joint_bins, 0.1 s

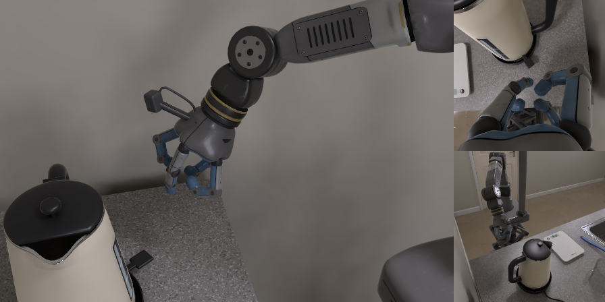R joints -61 24 88 27 43 98, 206 482 167, -5 55 -84, 59 -66 -46, 6, tips 0 0 123, 19 0 91, 0 19 91, -19 0 91. Torso joints 232. Camera -359 543 665, 77 -19 -61, -24 -97 0

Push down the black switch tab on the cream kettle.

125 137 117 118 134 150 12 128 128 128 128 128 128 128 128 128 128 128 128 128
